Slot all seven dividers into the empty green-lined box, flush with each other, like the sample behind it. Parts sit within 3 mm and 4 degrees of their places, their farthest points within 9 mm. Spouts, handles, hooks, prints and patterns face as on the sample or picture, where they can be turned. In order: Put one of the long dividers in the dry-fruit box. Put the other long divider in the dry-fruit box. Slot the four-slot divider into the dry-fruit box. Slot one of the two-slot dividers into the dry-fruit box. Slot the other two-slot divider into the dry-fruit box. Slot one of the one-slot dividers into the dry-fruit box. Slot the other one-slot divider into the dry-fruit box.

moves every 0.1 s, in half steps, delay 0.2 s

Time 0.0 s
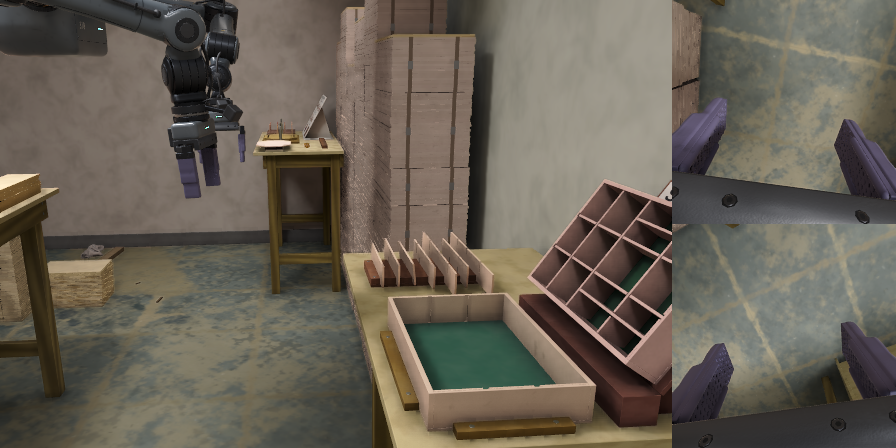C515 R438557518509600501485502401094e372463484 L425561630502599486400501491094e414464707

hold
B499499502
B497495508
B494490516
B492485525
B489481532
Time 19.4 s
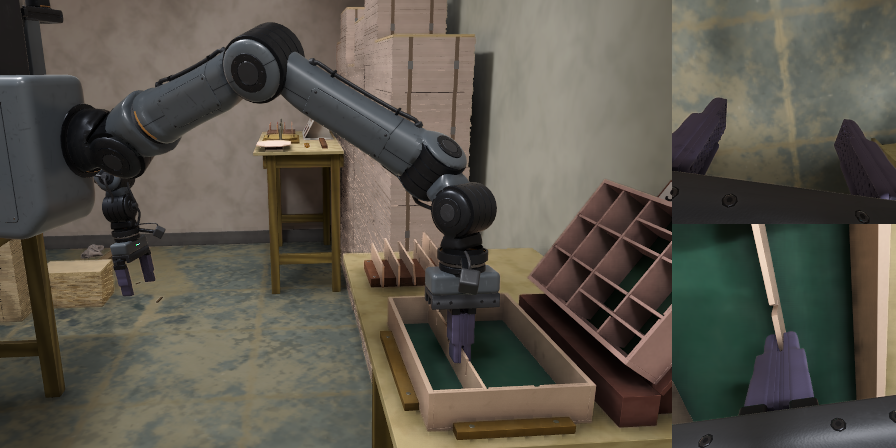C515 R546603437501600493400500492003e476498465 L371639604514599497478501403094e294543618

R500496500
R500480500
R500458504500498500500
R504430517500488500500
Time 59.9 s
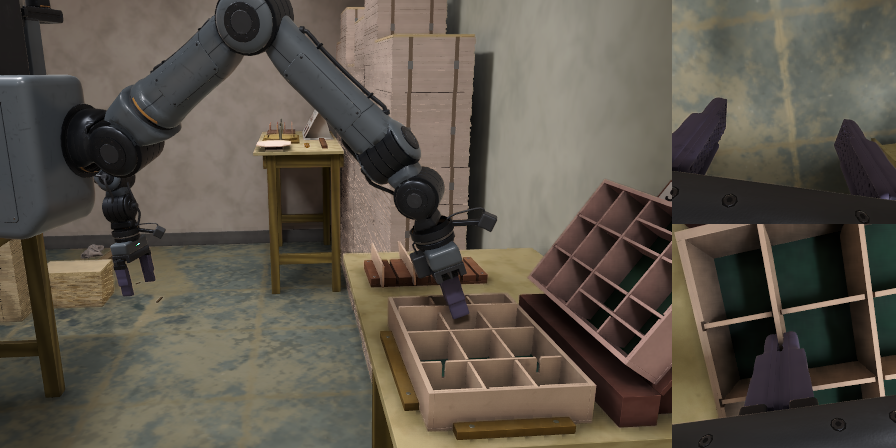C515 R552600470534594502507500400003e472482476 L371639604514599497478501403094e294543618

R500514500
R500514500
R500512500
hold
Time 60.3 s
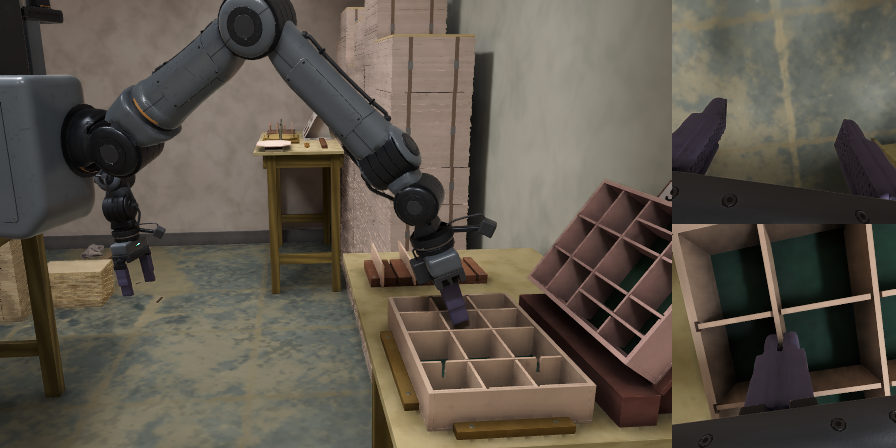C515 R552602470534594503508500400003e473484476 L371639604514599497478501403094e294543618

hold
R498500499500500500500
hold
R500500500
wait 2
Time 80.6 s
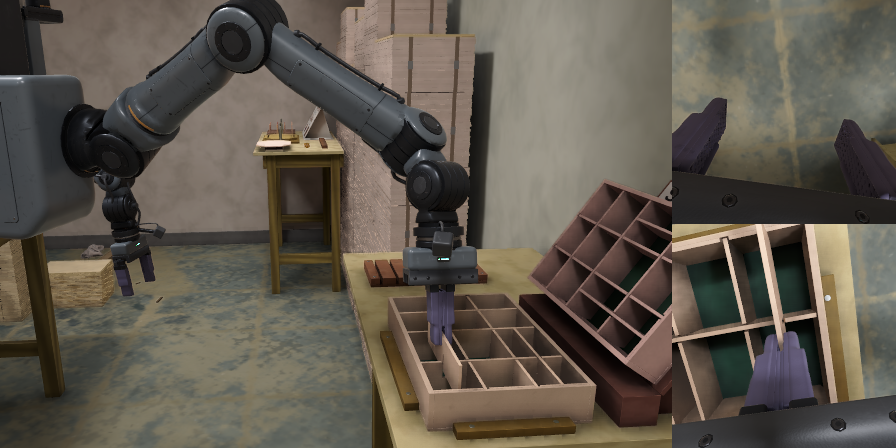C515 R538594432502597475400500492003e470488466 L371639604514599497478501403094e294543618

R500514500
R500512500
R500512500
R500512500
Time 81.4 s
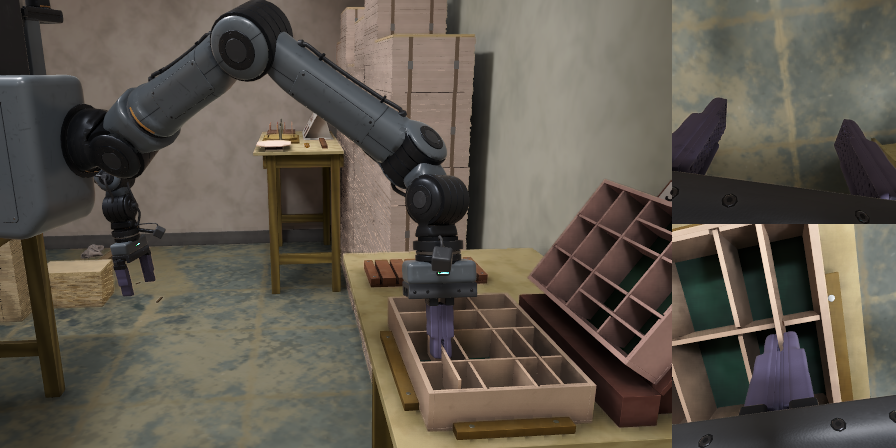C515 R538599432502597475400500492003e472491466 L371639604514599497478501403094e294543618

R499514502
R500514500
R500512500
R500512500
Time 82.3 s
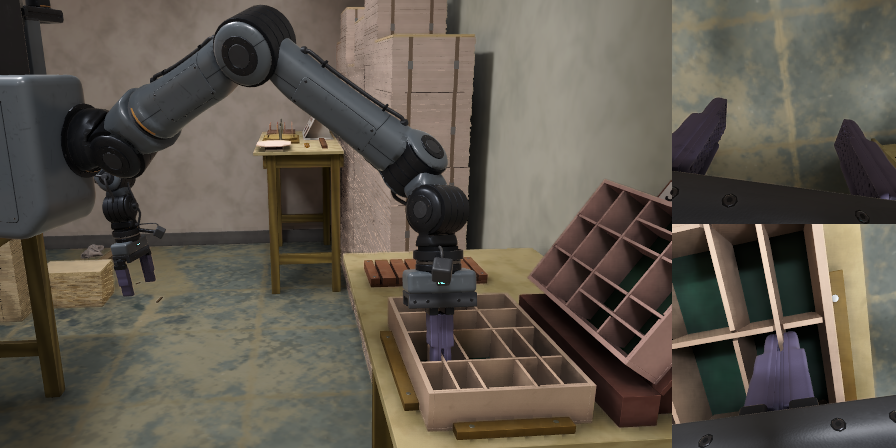C515 R538602432502597475400500492003e473493465 L371640604514599497478501403094e294543618

hold
hold
hold
R500500500
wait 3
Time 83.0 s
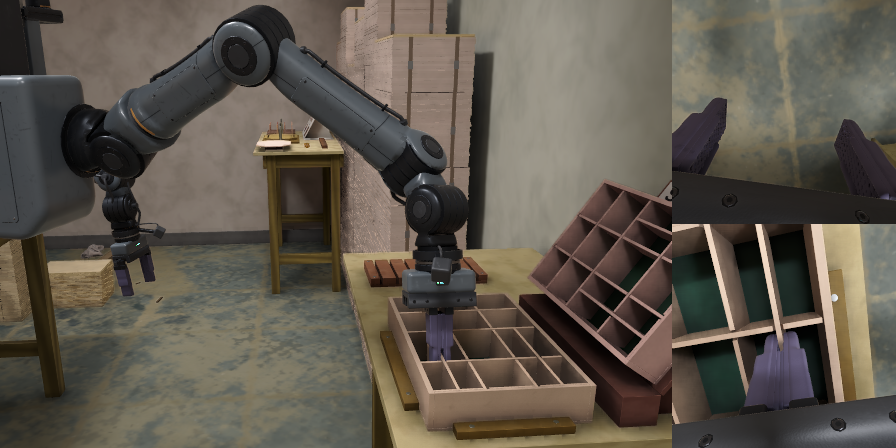C515 R538602432502597475400500492003e473493465 L371639604514599497478501403094e294543618

R500500500500500500513
hold
hold
hold
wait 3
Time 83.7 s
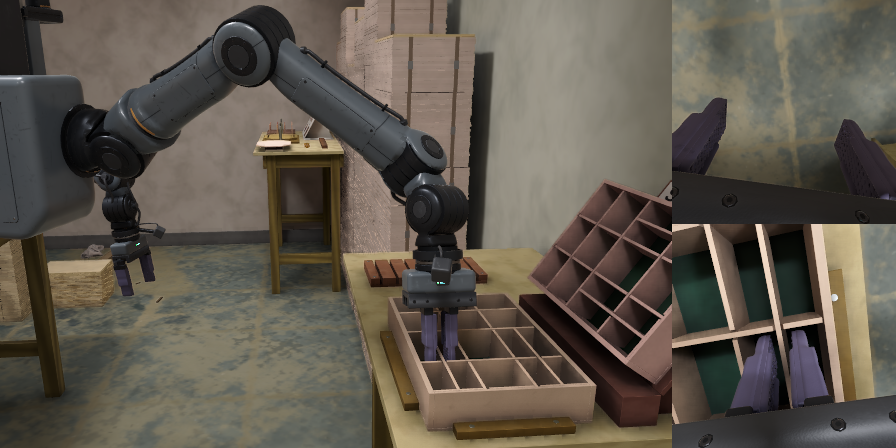C515 R538602432502597475400500492016e473493465 L371639604514599497478501403094e294543618

R500492500
R500482500500500500503
R500456500
R500428500500498500530
R496406505
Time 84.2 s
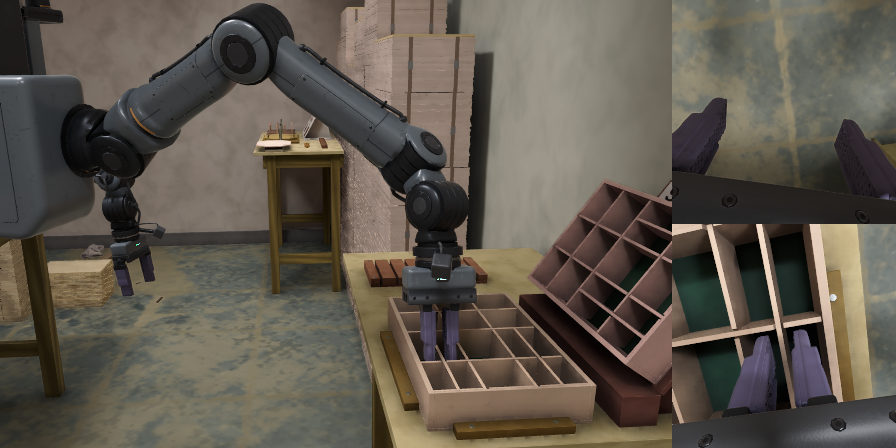C515 R538600432502597475400500492019e472492465 L371639604514599497478501403094e294543618

R491396511500500500540
R488400514500500500534
R486412518500500500532
R490434515
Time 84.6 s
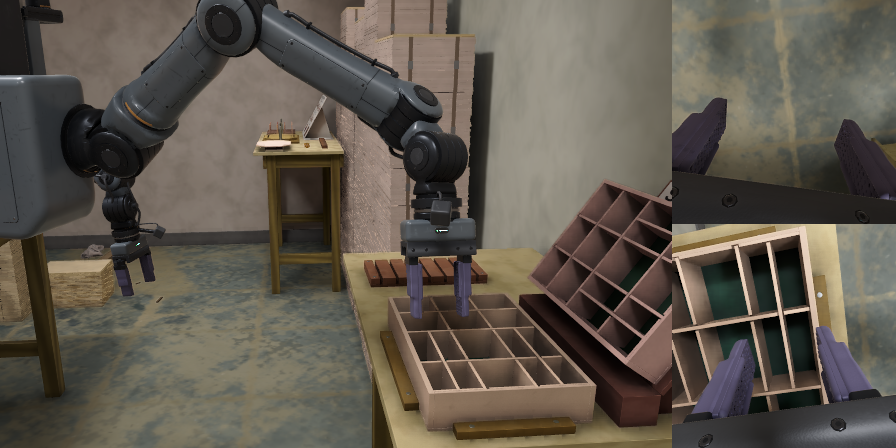C515 R537581433502597475400500492062e466480468 L371639604514599497478501403094e294543618

R492456510
R496478505
hold
R500500500
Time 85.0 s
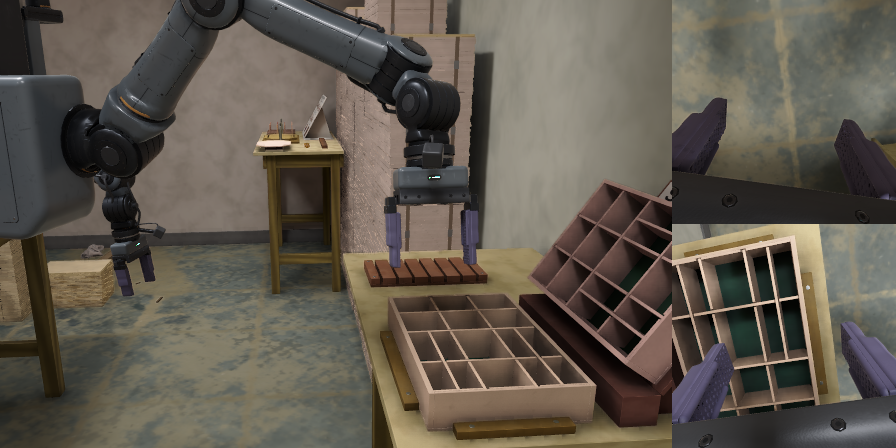C515 R534565437503597475400501491094e460472472 L371639604514599498478501403094e294543618

hold
hold
hold
hold
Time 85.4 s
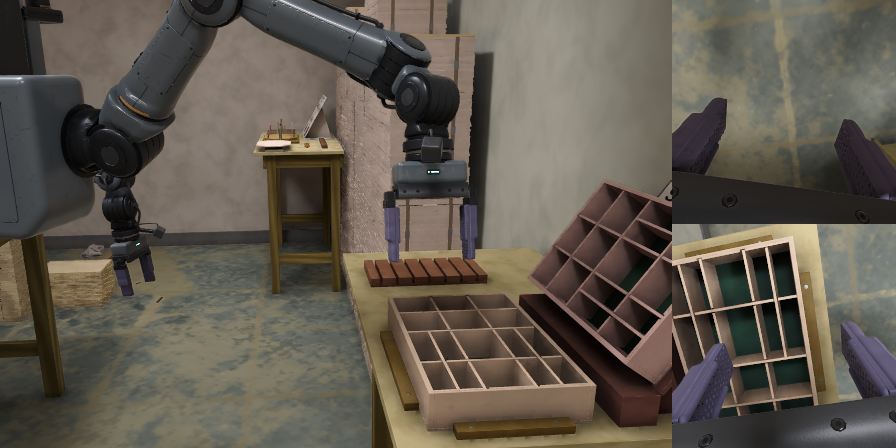C515 R534565437502597475400500492094e459472472 L371639604514599497478501403094e294543618

hold
hold
hold
hold
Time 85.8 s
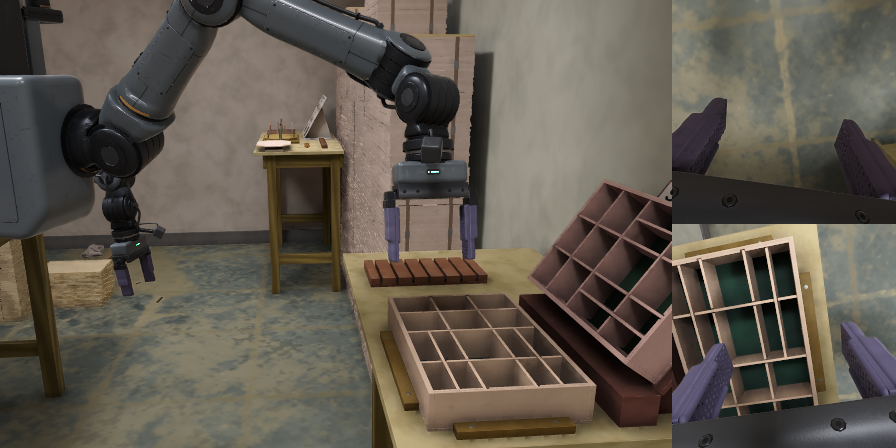C515 R534565437502597475400500492094e459472472 L371639604514599497478501403094e294543618

done
